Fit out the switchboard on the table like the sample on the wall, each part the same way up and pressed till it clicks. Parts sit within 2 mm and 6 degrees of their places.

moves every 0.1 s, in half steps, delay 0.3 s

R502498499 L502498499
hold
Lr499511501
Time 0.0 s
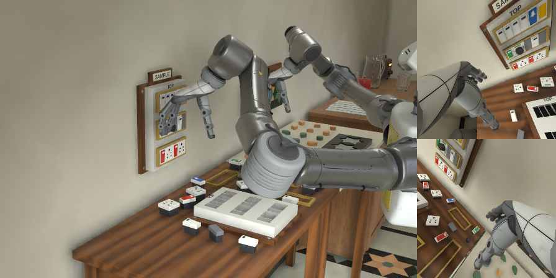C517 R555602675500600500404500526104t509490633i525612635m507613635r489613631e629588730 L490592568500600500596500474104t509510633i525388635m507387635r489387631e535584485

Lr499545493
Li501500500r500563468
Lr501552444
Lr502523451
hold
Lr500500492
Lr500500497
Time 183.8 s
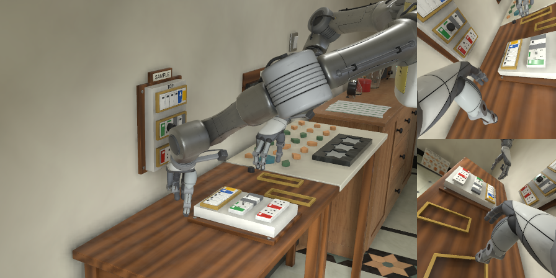C517 R557641651498600500433499426083t510501634i526600635m507601635r489543571e609534722 L488638557500600500525500403084t510499634i525399636m507400636r489456571e542543474

R513524517499488498500
R504518505
R502514499
R501510498
R501506498
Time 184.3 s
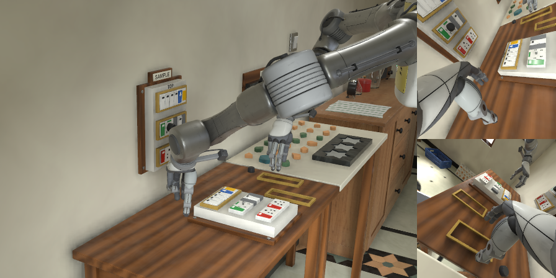C517 R566647662499600499454498411083t510501634i526600635m507601635r489543571e621536727 L488638557500600500525500403084t510499634i525399636m507400636r489456571e542543475

R502504499
hold
R502500499
hold
hold
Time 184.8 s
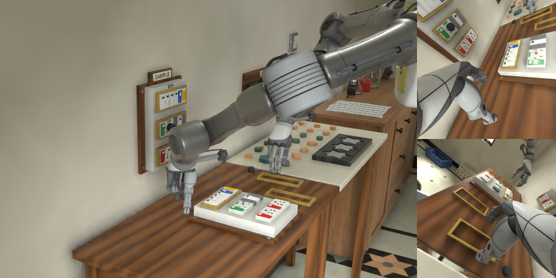C517 R566649662500600499454499411083t510501634i526600635m507601635r489543571e621538726 L488638557500600500525500403084t510499634i525399636m507400636r489456571e542543475

R501506498t500502500i500496500m500497500
R499518498t501504500i500494500m500495500
R499530498t501504500i500494500m500495500
R502536499t501504500i500494500m500495500
R502534499t501504500i500494500m500495500
R504526499t501504500i500494500m500495500
R504516499t501505500i500495500m500495500
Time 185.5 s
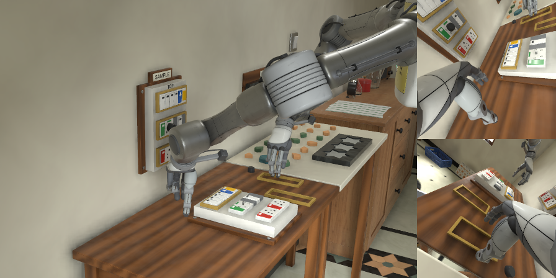C517 R566653662500600499454499411075t511504634i526595635m507597635r489543571e621542725 L488638557500600500525500403084t510499634i525399636m507400636r489456571e542543475

R502508499t501505500i500495500m500495500
Rt501505500i500495500m500495500
Ri500495500m500495500
Rt501505500i500495500m500495500
Rt501506500i500495500m500495500
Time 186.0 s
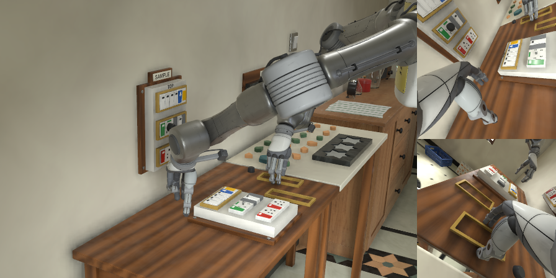C517 R566659662500600499454499411062t512509634i526586635m507589635r489543571e621548724 L488638557500600500525500403084t510499634i525399636m507400636r489456571e542543475

Rt500501500i500501500m500495500
R502502499m500495500
Rt500502500i499500500m499500500
Rt501507500i499497500m500499500
R502500501t501512499i499494499m500497499r500500497
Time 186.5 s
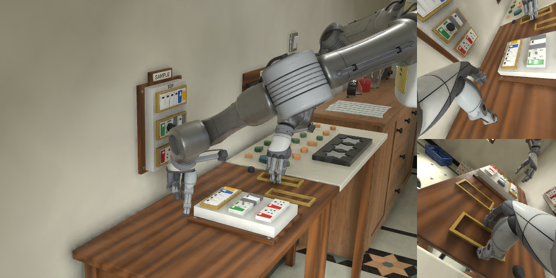C517 R566659662500600499454499411056t512510634i526581635m507582635r489543571e621548724 L488638557500600500525500403084t510499634i525399636m507400636r489456571e542543475

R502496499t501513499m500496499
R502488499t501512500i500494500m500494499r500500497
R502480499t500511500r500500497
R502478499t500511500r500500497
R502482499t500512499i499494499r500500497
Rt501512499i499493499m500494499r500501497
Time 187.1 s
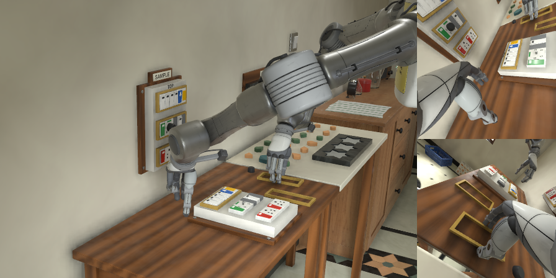C517 R566658662500600499454499411054t512512634i526582635m507582635r489543568e621547724 L488638557500600500525500403084t510499634i525399636m507400636r489456571e542543475

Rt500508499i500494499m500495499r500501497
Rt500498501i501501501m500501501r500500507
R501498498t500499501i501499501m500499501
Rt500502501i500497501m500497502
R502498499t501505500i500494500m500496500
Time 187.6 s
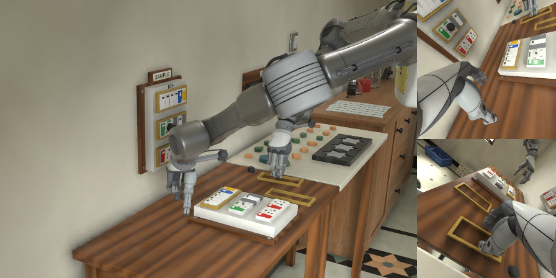C517 R566655662499600499454499411032t515526633i525573635m507574634r489544563e621544725 L488638557500600500525500403084t510499634i525399636m507400636r489456571e542543475

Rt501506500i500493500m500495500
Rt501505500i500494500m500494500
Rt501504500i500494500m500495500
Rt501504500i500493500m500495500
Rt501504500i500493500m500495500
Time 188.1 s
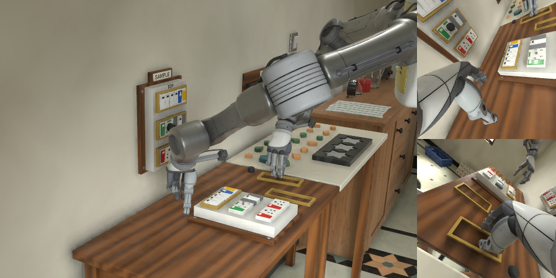C517 R566655662499600499454499411025t515528634i526568636m507570635r489544571e621544725 L488638557500600500525500403084t510499634i525399636m507400636r489456571e542543475

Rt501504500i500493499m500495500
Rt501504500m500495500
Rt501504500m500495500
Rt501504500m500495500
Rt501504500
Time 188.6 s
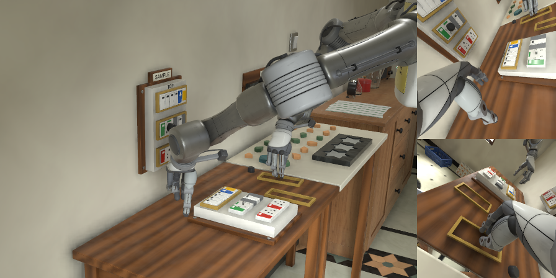C517 R566655662499600499454499411009t516535634i526557636m507562636r489544571e621544725 L488638557500600500525500403084t510499634i525399636m507400636r489456571e542543475

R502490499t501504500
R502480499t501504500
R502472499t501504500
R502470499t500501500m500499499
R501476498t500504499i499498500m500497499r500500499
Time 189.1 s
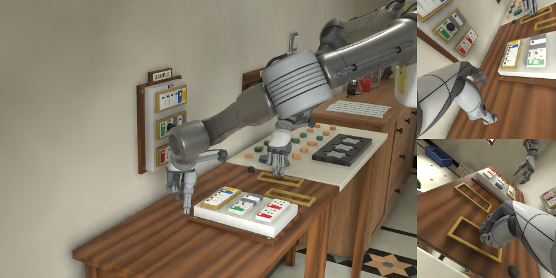C517 R566655662499600499454499411000t517541634i526555635m507556636r489544571e621543725 L488638557500600500525500403084t510499634i525399636m507400636r489456571e542543475

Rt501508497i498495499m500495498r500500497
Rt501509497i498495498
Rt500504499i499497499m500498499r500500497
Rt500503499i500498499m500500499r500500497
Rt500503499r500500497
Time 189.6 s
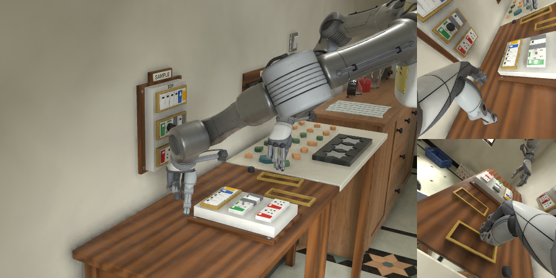C517 R566649662499600499454499411000t518544634i525555636m507554635r489544570e621538726 L488638557500600500525500403084t510499634i525399636m507400636r489456571e542543475

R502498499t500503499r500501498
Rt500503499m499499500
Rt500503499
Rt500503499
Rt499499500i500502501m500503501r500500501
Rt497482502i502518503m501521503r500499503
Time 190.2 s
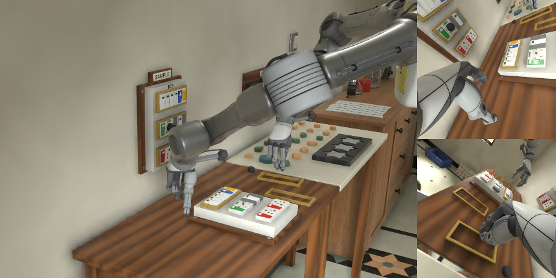C517 R566649662499600499454499411000t518544634i526555635m507554634r489545565e621538726 L488638557500600500525500403084t510499634i525399636m507400636r489456571e542543475

Rt494464501i503536502m501534502r500499505
Rt494461499i500535500m500535500r500499505
Ri498527497m500527498
Ri498514497
Rm500507499
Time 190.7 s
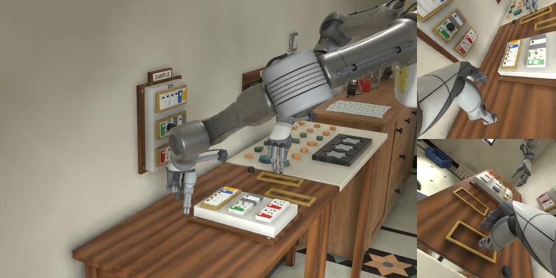C517 R566649662499600499454499411057t512513636i528587638m507586637r490544570e621538726 L488638557500600500525500403084t510499634i525399636m507400636r489456571e542543475

hold
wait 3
R502496499
hold
R502498501500498500500
R502498501
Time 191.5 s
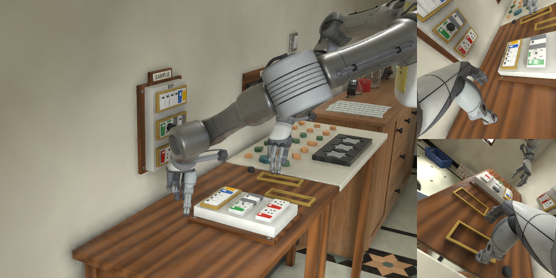C517 R566649662499600499454499411083t511501634i526601635m507601635r490543571e621538726 L488638557500600500525500403084t510499634i525399636m507400636r489456571e542543475

hold
R502496499
R502496499
R502496499500498500500
R502496501
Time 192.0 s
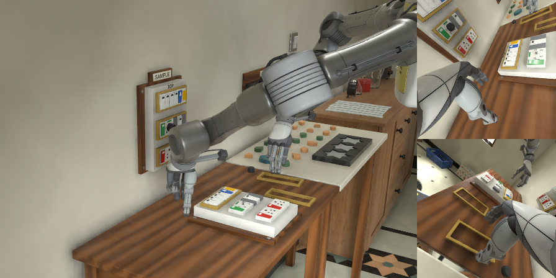C517 R566649662500600499455499411084t511501634i526601635m507601635r490543571e621538726 L488638557500600500525500403084t510499634i525399636m507400636r489456571e542543475

hold
R502496501500498500500
hold
hold
R502498499
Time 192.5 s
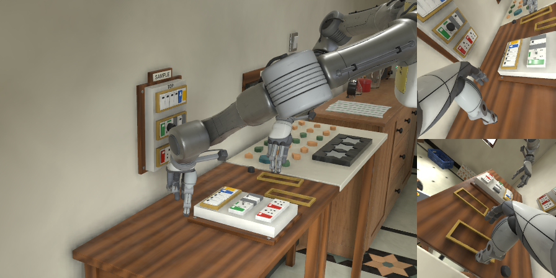C517 R566648663500600499456499410084t511501634i526601635m507601635r490543571e621537726 L488638557500600500525500403084t510499634i525399636m507400636r489456571e542543475

R502496499500498500500
hold
hold
R502498501
hold
hold
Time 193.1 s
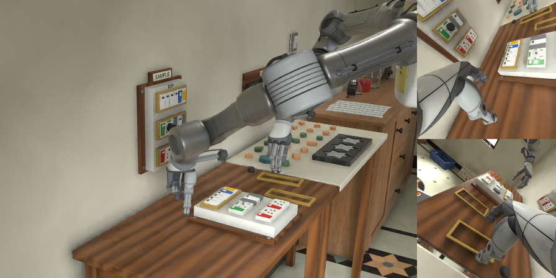C517 R566647663500600499457499410084t511501634i526601635m507601635r490543571e621537726 L488638557500600500525500403084t510499634i525399636m507400636r489456571e542543475

hold
R502496499
hold
R502500499
R501506498
R501508498
R502508499
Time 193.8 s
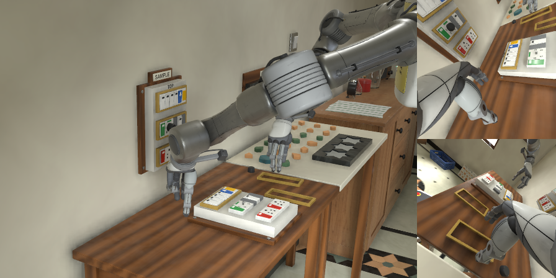C517 R566647663500600499457499410084t511501634i526601635m507601635r490543571e621536727 L488638557500600500525500403084t510499634i525399636m507400636r489456571e542543475

hold
R502500499
hold
hold
hold
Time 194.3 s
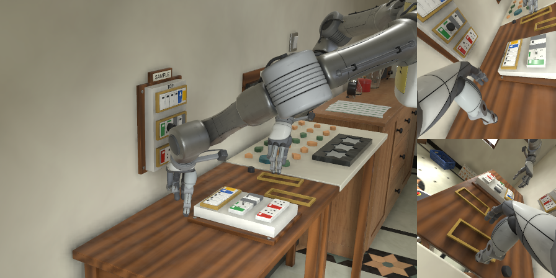C517 R566649663500600499457499410084t511501634i526601635m507601635r490543571e621538726 L488638557500600500525500403084t510499634i525399636m507400636r489456571e542543475

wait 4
R502508499501498502500t501504500i499496500m500497500
R502518499t501506500i499494500m500495500
R502530499t501506500i500494500m500495500
R502538499t501506500i500494500m500495500
R502534499t501505500i500494500m500495500
R502526499t501505500i500494500m500495500
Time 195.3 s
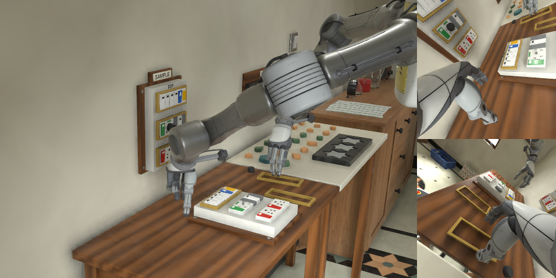C517 R566652663499600499458499409075t511505634i525596635m507597635r490543571e621540726 L488638557500600500525500403084t510499634i525399636m507400636r489456571e542543475

R501516498t501505500i500494500m500495500
R502508499t501505500i500495500m500495500
Ri500495501m500495500
Rt501505500i500495500m500495500
Rt500501500i501500500m500495500
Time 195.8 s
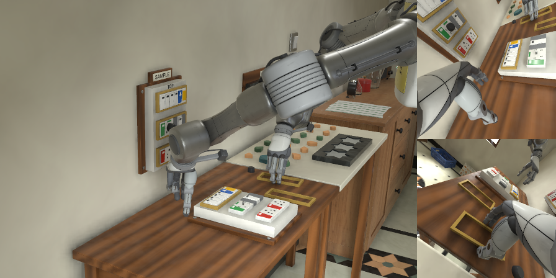C517 R566659663499600499458499409060t512512634i525587635m507590635r490543571e621547724 L488638557500600500525500403084t510499634i525399636m507400636r489456571e542543475

Ri500501500m500495500
Ri500501500m500495500
Rt500504501i499497500m500499500
Rt501510500i499495499m500497499r500500498
R502502501t501512499i500494499m500496498r500500497
R502500499t501511499m500496499r500500497
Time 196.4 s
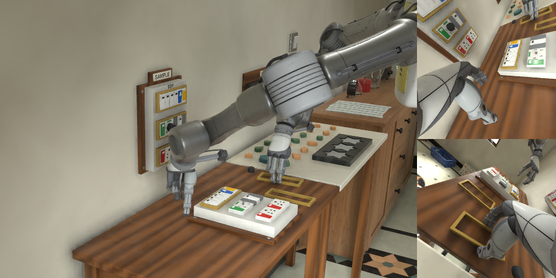C517 R566659663499600499458499409057t512512634i526585636m507584636r490543571e621547724 L488638557500600500525500403084t510499634i525399636m507400636r489456571e542543475

R502496499t501512499m500495499r500500497
R502488499t501512499r500500497
R502480499t501511499i499495500r500500497
R502480499t501511499r500500497
R502484499t501511499r500501497
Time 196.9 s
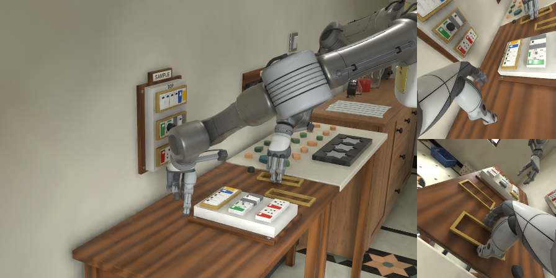C517 R566659663499600499458499409054t513514634i526583635m507584635r490544567e621547724 L488638557500600500525500403084t510499634i525399636m507400636r489456571e542543475

R501490498t501511499r500501497
Rt501511499
R502498499t500511499r500501498
Rt500511499
R501498498t500511499r499502499
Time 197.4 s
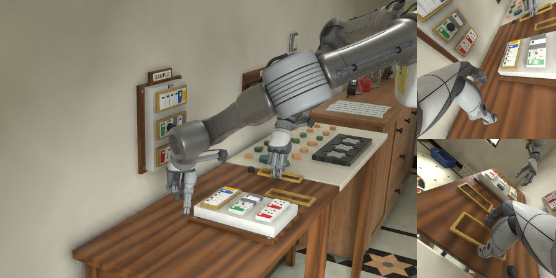C517 R566655663499600499458499409054t513514634i526584636m507584635r490544562e621544725 L488638557500600500525500403084t510499634i525399636m507400636r489456571e542543475

R497492489500506500500t500511499
R490482474500516500500t500511499
R478468448502532499500t500511499
R466454422502546499500t500511499
R456444401500558500500t500511499
R450440390500568500500t500511499
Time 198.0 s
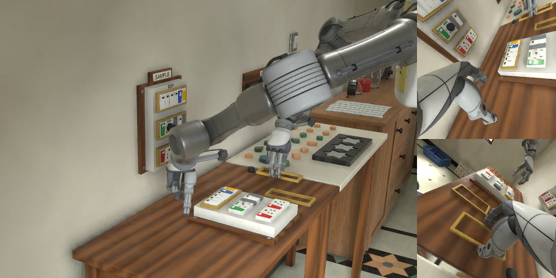C517 R564653659499600499450499413054t513514634i526584636m507584635r489547560e620543725 L488638557500600500525500403084t510499634i525399636m507400636r489456571e542543475

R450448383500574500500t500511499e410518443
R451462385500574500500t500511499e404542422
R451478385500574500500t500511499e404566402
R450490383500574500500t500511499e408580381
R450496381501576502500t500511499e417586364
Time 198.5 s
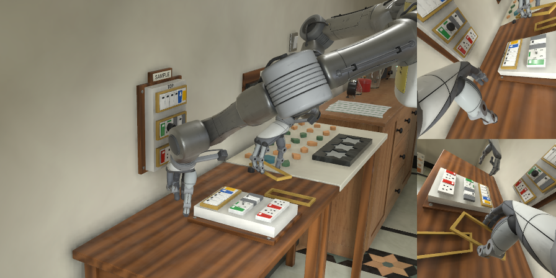C517 R551640632500600499410500457054t513514634i526584636m507584635r489547560e601541716 L488638557500600500525500403084t510499634i525399636m507400636r489456571e542543475

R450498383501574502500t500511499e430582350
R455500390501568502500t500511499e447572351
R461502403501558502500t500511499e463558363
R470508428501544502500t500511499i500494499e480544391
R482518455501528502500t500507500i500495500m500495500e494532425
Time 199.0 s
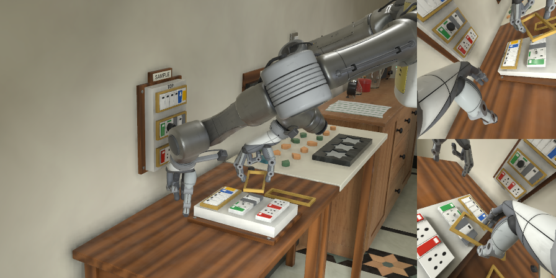C517 R537638601500600498403501523054t513514634i526584636m507584635r489547560e579560684 L488638557500600500525500403084t510499634i525399636m507400636r489456571e542543475

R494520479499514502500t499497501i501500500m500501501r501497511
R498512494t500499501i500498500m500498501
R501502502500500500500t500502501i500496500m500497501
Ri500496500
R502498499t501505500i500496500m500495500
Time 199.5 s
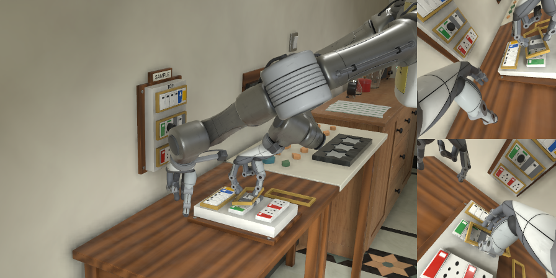C517 R531641587499600498414500551037t514524634i526577635m507578635r489544566e574571660 L488638557500600500525500403084t510499634i525399636m507400636r489456571e542543475

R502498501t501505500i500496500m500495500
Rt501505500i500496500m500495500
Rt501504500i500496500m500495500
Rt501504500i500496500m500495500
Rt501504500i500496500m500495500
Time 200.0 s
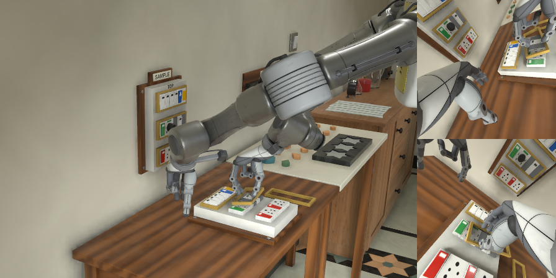C517 R531642587500600499414500551024t515530634i526570635m507571635r490544571e574571659 L488638557500600500525500403084t510499634i525399636m507400636r489456571e542543475

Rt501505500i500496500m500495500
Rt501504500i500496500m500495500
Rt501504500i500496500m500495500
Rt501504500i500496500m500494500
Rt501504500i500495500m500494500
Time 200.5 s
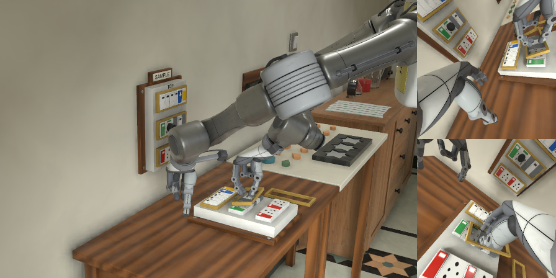C517 R531642587500600499414500551009t516537634i526564635m507562636r490544571e574571659 L488638557500600500525500403084t510499634i525399636m507400636r489456571e542543475

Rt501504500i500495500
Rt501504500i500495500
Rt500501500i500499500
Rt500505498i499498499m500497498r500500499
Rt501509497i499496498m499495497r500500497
